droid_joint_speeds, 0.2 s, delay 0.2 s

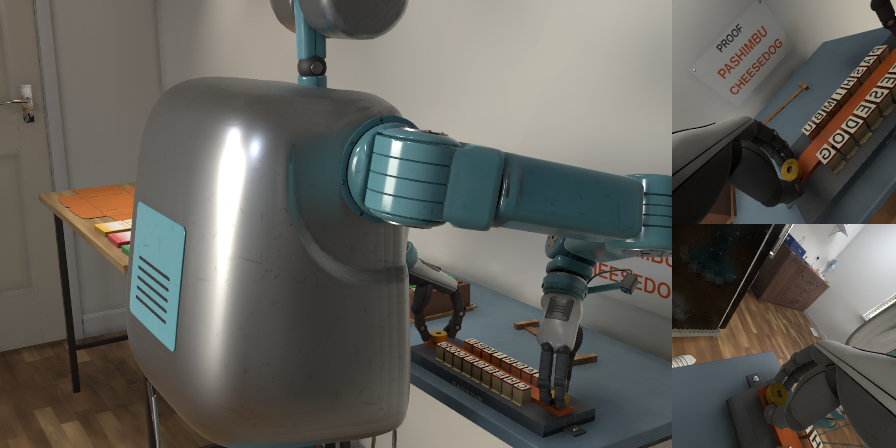R joints 87 18 -106 83 103 -100 -144, 399 -142 47, -2 -1 -100, -86 -51 2, 31, tips 15 24 124, 24 70 125, 6 70 125. L joints 46 49 -75 134 11 -80 73, 396 149 47, 2 -1 -100, -99 15 -2, 30, tips 15 -24 124, 24 -69 125, 7 -70 125. Torso joints 257. Base. Camera -433 -982 589, 47 85 -24, 87 -49 -3

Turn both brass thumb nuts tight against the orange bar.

[0.00, -0.02, -0.01, 0.00, -0.02, -0.02, -0.03, 0.73, 0.001, -0.013, 0.000, 0.000, -0.006, 0.003, 0.000, 0.008, 0.001, -0.01, -0.03, -0.01, -0.01, -0.05, -0.06, 0.06, 0.90, -0.001, 0.008, 0.000, -0.004, -0.009, -0.002, 0.000, 0.009, 0.000, 0.000, 0.000, 0.000, 0.00]
